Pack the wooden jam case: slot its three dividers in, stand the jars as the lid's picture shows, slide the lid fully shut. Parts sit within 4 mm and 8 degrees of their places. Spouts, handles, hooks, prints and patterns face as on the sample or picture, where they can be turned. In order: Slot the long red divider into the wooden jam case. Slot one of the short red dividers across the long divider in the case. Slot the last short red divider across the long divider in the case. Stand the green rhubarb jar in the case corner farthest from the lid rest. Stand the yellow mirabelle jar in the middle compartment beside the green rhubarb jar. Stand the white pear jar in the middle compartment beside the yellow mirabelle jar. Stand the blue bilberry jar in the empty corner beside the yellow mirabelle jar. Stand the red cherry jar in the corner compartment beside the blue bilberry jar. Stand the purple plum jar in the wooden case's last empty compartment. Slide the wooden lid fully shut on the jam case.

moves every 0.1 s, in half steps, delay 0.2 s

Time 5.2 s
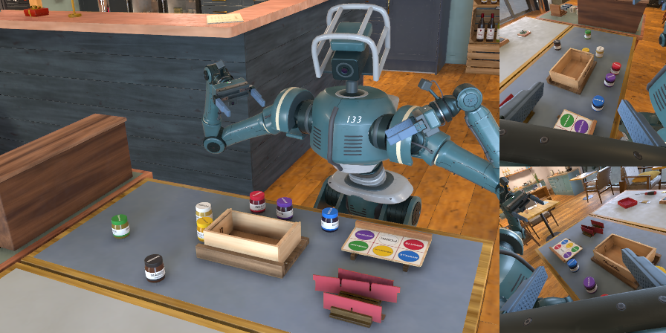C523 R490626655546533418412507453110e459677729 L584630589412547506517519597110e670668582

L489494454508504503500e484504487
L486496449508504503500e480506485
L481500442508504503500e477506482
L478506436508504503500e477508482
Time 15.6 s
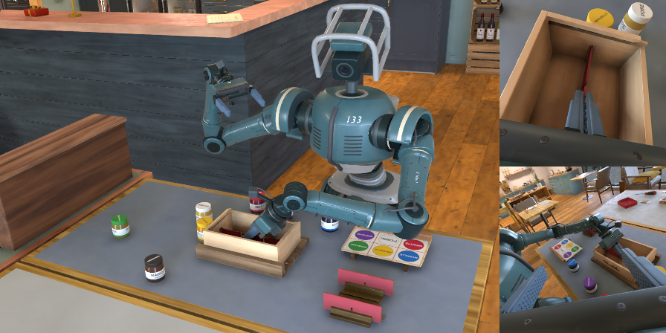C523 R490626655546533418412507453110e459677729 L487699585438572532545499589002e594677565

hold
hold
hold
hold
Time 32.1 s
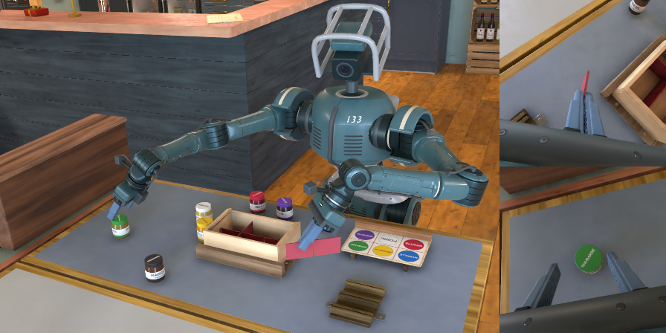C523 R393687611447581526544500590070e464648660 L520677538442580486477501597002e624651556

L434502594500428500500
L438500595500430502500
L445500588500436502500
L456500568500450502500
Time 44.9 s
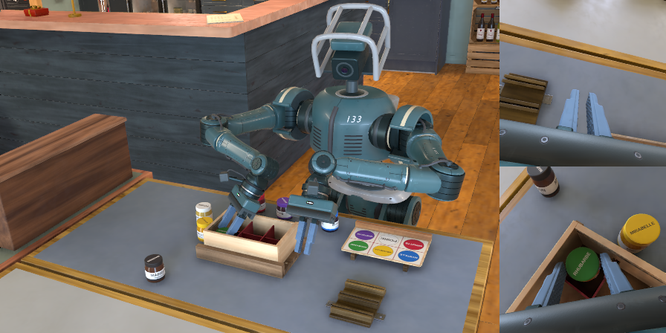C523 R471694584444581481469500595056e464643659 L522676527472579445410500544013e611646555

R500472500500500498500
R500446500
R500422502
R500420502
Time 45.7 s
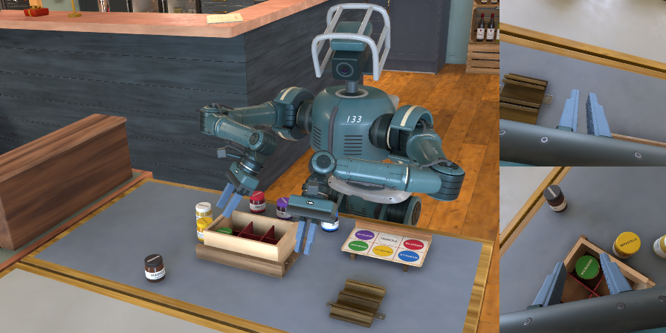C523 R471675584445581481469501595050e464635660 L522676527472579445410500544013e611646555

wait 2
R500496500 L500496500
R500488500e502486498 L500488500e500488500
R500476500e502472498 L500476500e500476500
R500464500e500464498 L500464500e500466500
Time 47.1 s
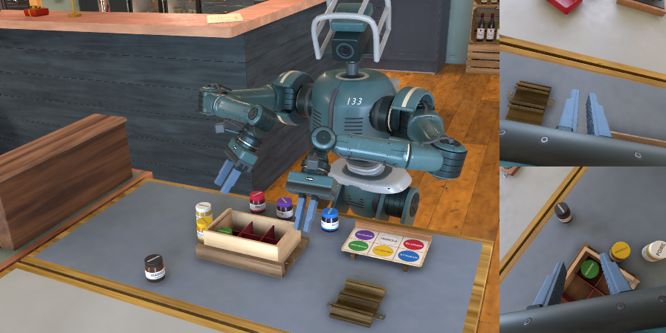C523 R471659584445581481469500595050e465618660 L522661527472579445410500544013e611631556

R500456500e500456498 L500456500e500456500
R500458500e500456498 L500458500e500456500
R500456500e500454498 L500456500e500454500
R500454500e500454500 L500456500e500454500
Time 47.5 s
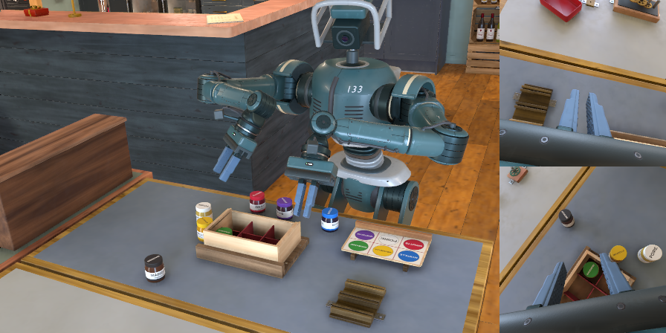C523 R471648584445581481469500595050e465609660 L522650527472579445410500544013e611621556

R500452500e500454500 L500452500e500454500
R500454500e500454500 L500454500e500456500
R500456500e500454500 L500456500e500454500
R500462500e500458500 L500462500e502458500
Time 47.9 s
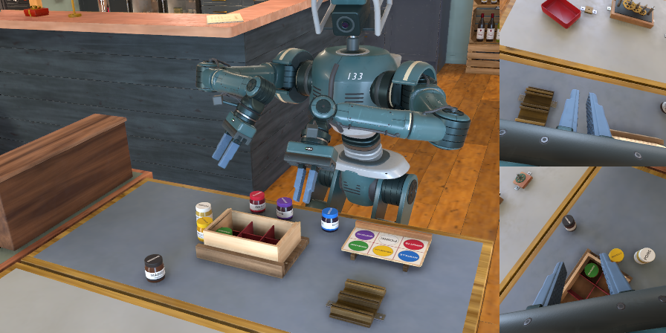C523 R471639584445581481469500595050e465599660 L522641527472579445410500544013e611612556

R500472500e500466500 L500470500e500462498
R500484500e500480500 L500484500e500478498
hold
hold
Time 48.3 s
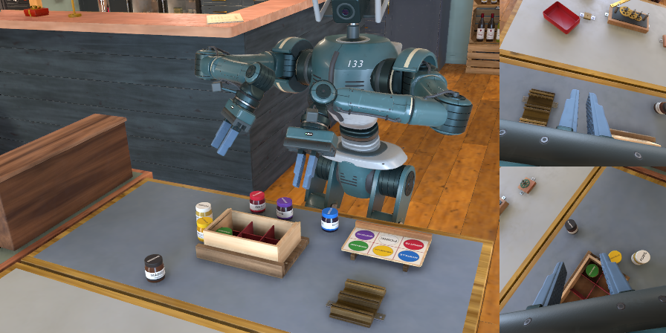C523 R471631584445581481469501595050e465590660 L522632527472579445410500544013e611603555

hold
hold
hold
B502501500
B508502498
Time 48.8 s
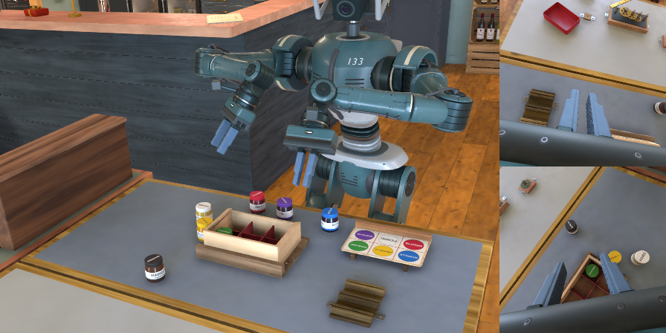C523 R471630584445581481469500595050e465590660 L522632527472579445410500544013e611602555

B512503497
B510503498
hold
hold
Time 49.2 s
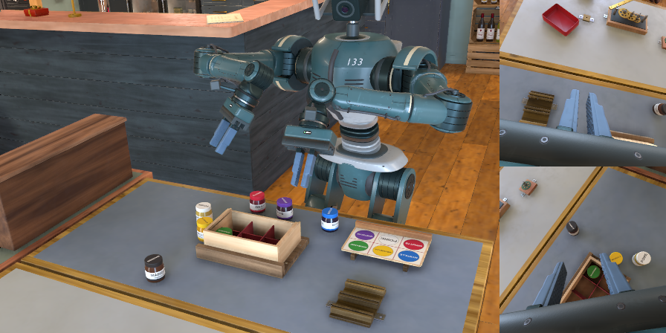C523 R470630582444581481469501595050e464590658 L520632525472578445411500545013e609602553

hold
hold
hold
hold
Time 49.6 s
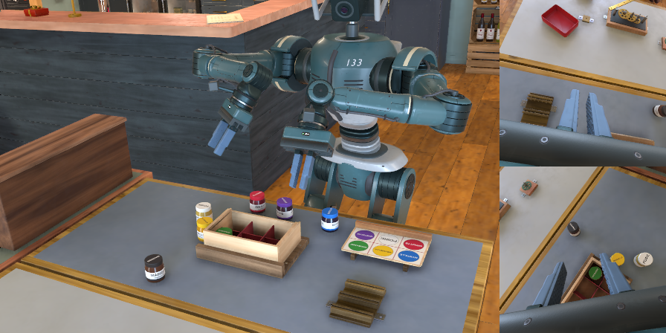C523 R470630581444581482469501595050e463590657 L520632524472578445411500545013e609602552

hold
hold
R479490492500488498500 L487512516500508500540
R454480484500476498500 L472524536502518498540
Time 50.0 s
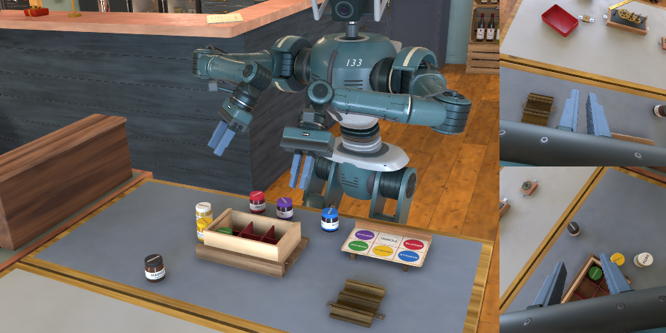C523 R469630581444581482469501595050e463590657 L520632523472579445411500545013e609602552

R421478477503458496500 L452540559503532496540
R400486469503444494500 L437552575505540497540
R386508465505438493500 L429560586505546497537
R386530465505438495500 L428562590505548497500
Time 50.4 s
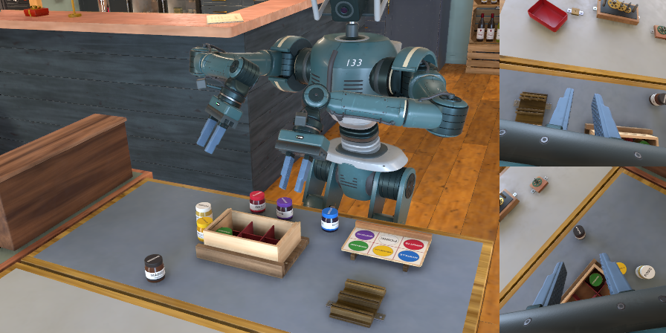C523 R461627578450582474454500589050e460589662 L514636530466579449417500556033e606604552

R394552466505440497500 L428562590503548496500
R407562473503446496500 L430562590503548496500e453524513
R430558480502460498500 L430560590503548496500
R456544487502474500500 L432562590503548496500
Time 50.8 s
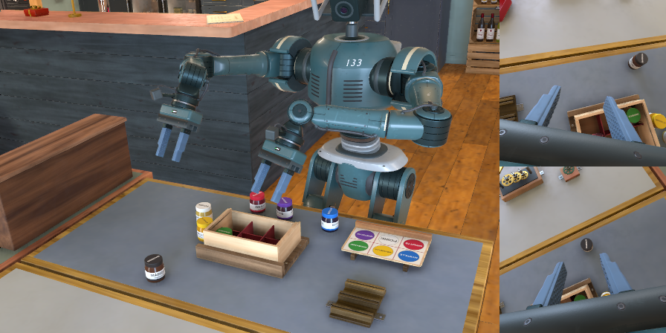C523 R438632571468586459421500561050e456595668 L499649548454582465440500580069e598610554

R481524491 L432560592503548496500
R494508497500496500500 L432562590503546496500
L432560590501546496500
L434560591501548496500
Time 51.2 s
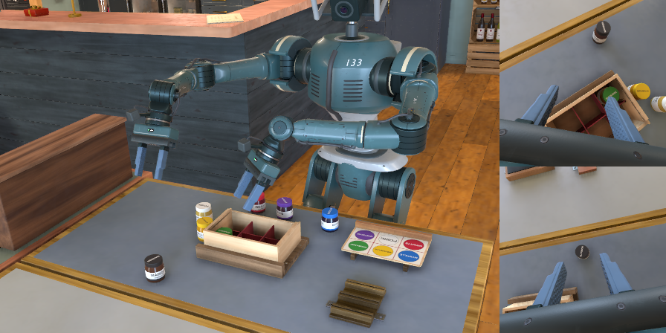C523 R427642569478587455410500543050e456601666 L486661565448583482467500594070e586616558

L434560591501548494500
L435560587499546496500
L443556578498534498500
L453550563498522498500
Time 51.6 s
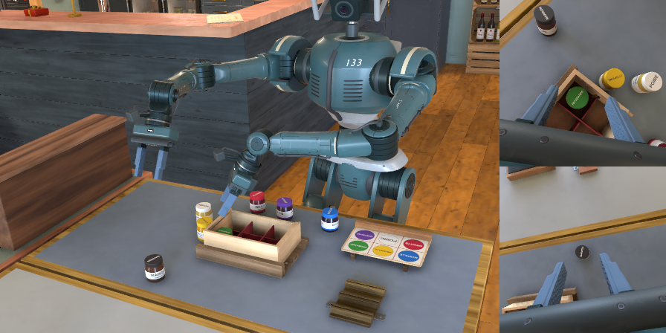C523 R427642568479587455409500543050e456601666 L472674584448585501501500600070e571622567

R500500500 L464540547500512500500
L474530532
L487516516
L495506505
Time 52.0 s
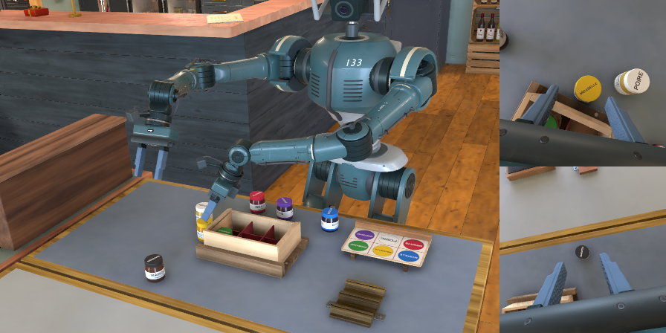C523 R427642568479587455410500543050e456601666 L460686600452587512524500597070e559627580

hold
hold
L500508500
L500518500
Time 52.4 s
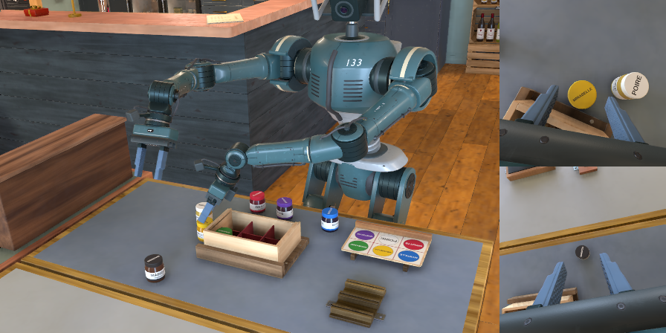C523 R427642568479587455410500543050e456601666 L458688602451586512524500597070e558629582

L498526502
L496526501
L496522501
L496518501
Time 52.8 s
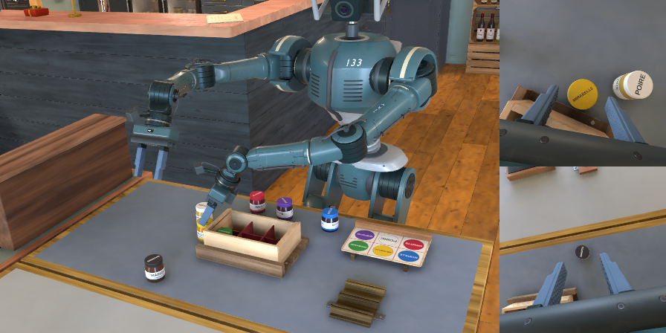C523 R427642568479587455410500543050e456601666 L458691602451586512524500597070e557630583

hold
hold
hold
L500500498500498500465
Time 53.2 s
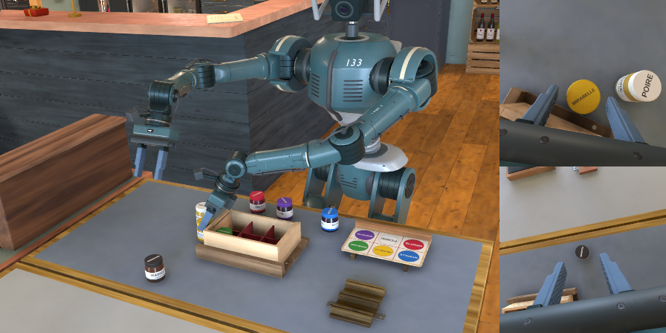C523 R427642568479587455410500543050e456601666 L457695603451587512524500597070e556632585

hold
L500500500
hold
hold
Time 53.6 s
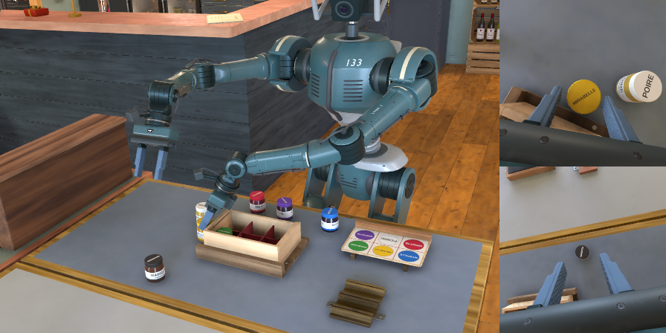C523 R427642568479587455410500543050e456601666 L457695603451586512523500597055e556632585

hold
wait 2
L500480500
L500456500
L500422498
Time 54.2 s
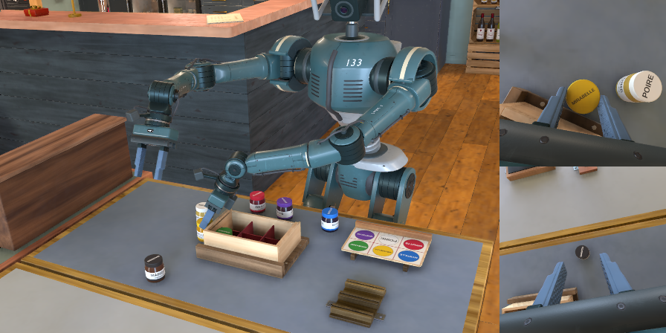C523 R427642568479587455410500543050e456601666 L457695603451586512523500597046e556632585

L505400497500498500500
L512388490500494500500
L523390482500490500500
L543410462500478500500
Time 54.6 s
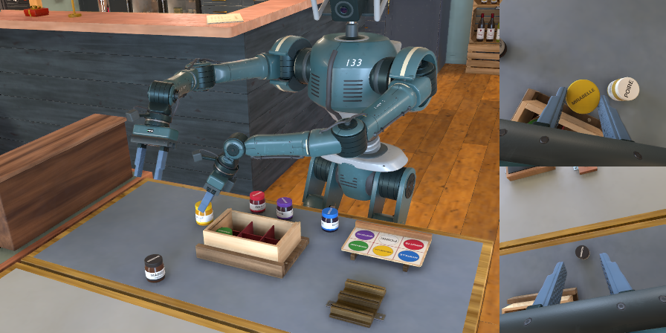C523 R427642568479587455410500543050e456601666 L458678602451587511522500598046e557625581

L562438441500466500500
L579480428500458500500
L584512423500456500500
L581536426502458498500
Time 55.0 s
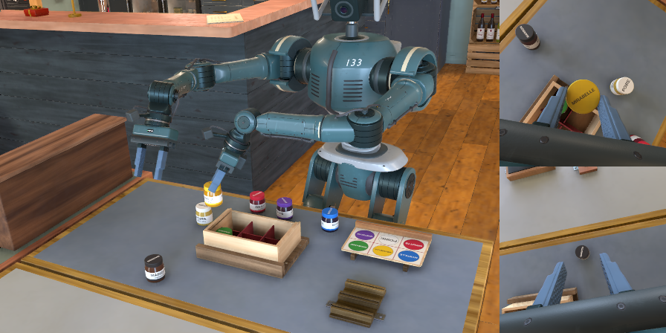C523 R427642568479587455410500543050e456601666 L468662593450586502504500600046e565615570

L574546435502462498500
L555540452500472500500
L535530469498482500500
L517514485500490500500e513500494
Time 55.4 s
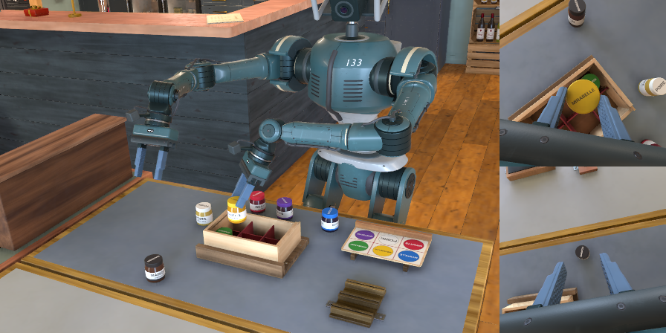C523 R427642568479587455410500543050e456601666 L484669579452587488475500597046e580618561

hold
hold
hold
L502510500
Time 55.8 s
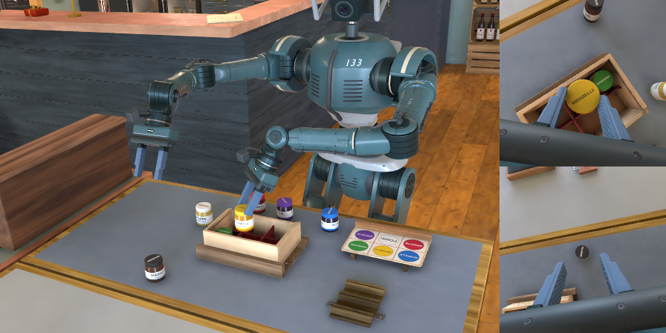C523 R427642568479587455410500543050e456601666 L487672576453587485469500595046e584619559

L504524501500498500500
L506544501
L502556500
L500564500
L500562500
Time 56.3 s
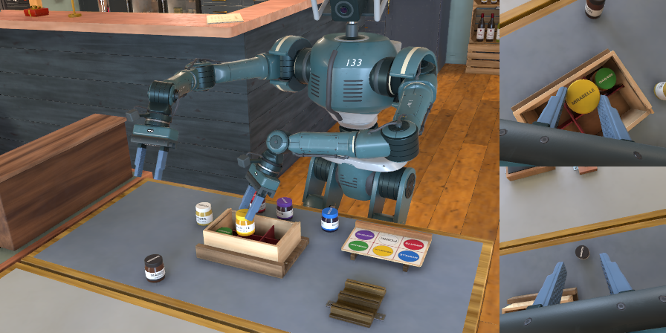C523 R427642568479587455410500543050e456601666 L488675576453587484468500595046e584621560

L502552500
L500538500
L500526502
L500520502
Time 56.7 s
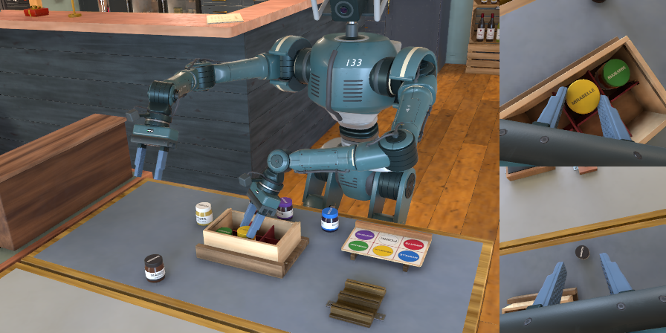C523 R427642568479587455410500543050e456601666 L488690576453587484468500595046e584628562

L500510500
hold
hold
L500500500500500500500
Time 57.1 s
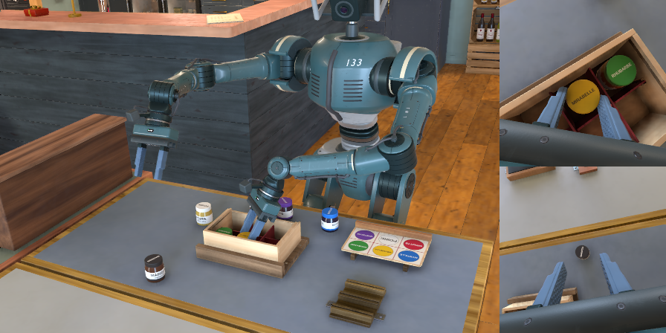C523 R427642568479587455410500543050e456601666 L488694576453587484468500595046e584630563

hold
hold
hold
L500498500
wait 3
L500498500500500500510
L500500500500500500504
R500500500500500500519
R493508507500498500500 L502492500
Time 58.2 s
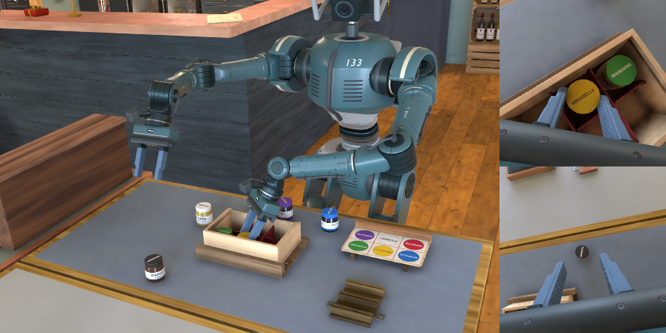C523 R427642568479587455410500543050e456601666 L487694576453587484468500595046e584630563

R483518519498494502500 L502476500
R471534542496486501500 L502454500
R461550563494480501500 L500440500
R463562577491478503500 L507440483501498492500
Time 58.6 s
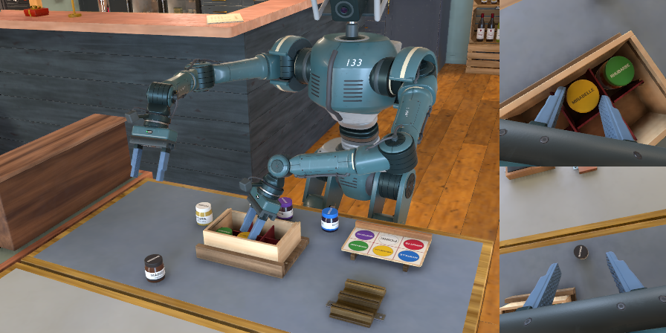C523 R425643570479586454409500541069e455602668 L488691576453587484468500595050e584629562

R472568585491478503500 L520452455506496479500
R492570588491480503500 L533470424511494467500
R514570587494482501500 L542486404515494460500
R541566586496486501500 L545496398515492456500
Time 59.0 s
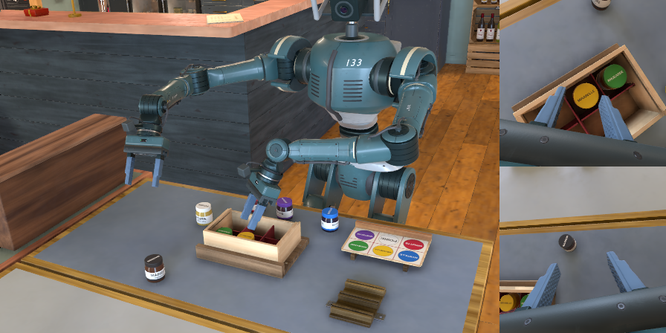C523 R418655585485583447404500527069e449610686 L489680572459590485467500594050e584622560

R560558579498492500500 L543498402515492456500
R577552574498496500500 L536496419514494464500
R586546567 L526496441510496475500
R591544566 L516498466504498487500
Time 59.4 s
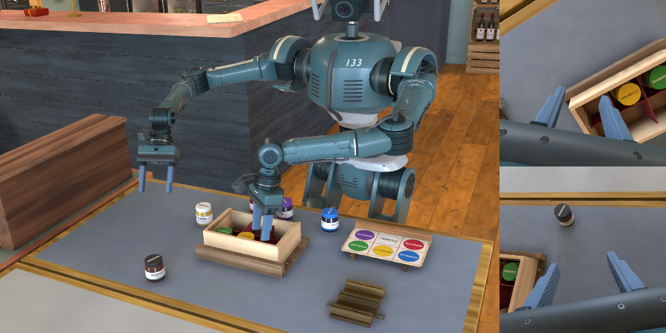C523 R425669603490581442401500517069e449615707 L499678552488599495462500593050e580616561

R591542564 L507500485
R579544562
R562544557
R541540547
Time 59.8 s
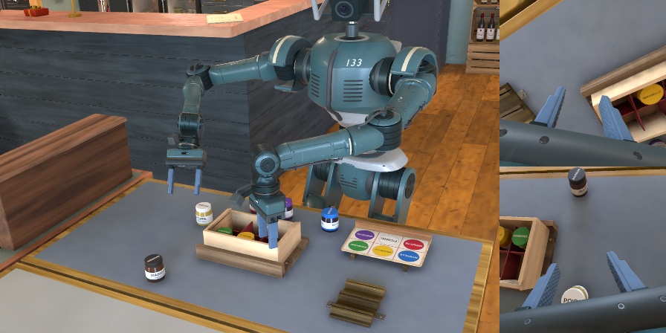C523 R444678617490581442401499516069e451616722 L502678544500600500461500592050e574615563

R526534539
R514522525
R506510511
R500502502
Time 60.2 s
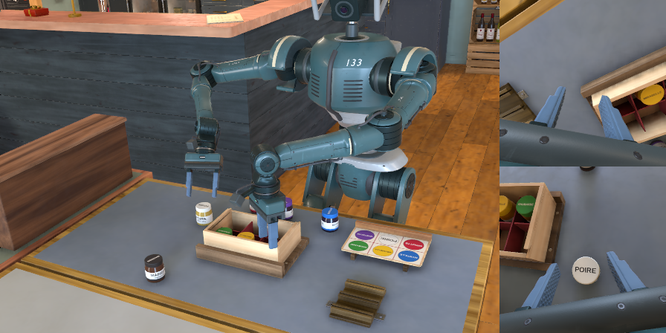C523 R453686627490581442401500516069e454617730 L502678543500600500461500592050e575615563

hold
hold
hold
R498514502e497498491
R498526502500502500500
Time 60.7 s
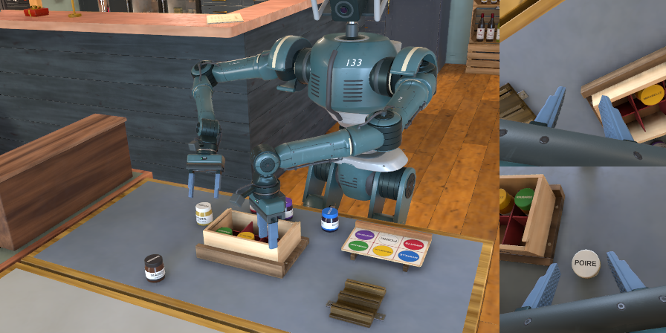C523 R454688629490581442401500516069e454617731 L502678543500600500461500592050e575615563

R498528498
R501528496
R499522496
R499518496
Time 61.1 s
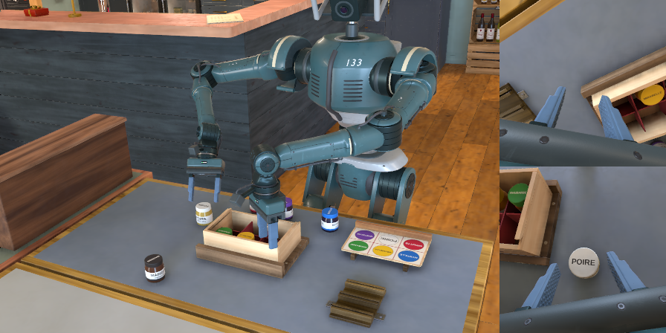C523 R454692629490581442401500517069e454617730 L502678543500600499461500592050e575615563

hold
hold
R498500500
R498500500500500500465
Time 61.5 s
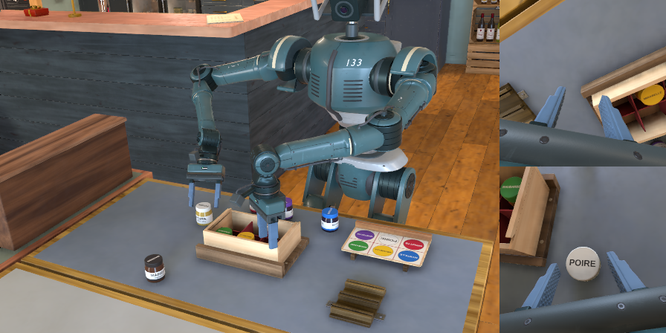C523 R454695628490581442401500517069e454619728 L502678543500600500461500592050e575615563

hold
hold
hold
hold
hold
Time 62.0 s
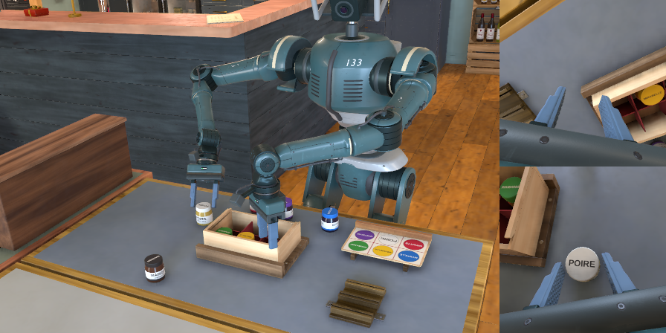C523 R453696628490581442401500517051e454619728 L502678543500600500461500592050e575615563

hold
hold
R500478500
R502452500
R507420493500500500500
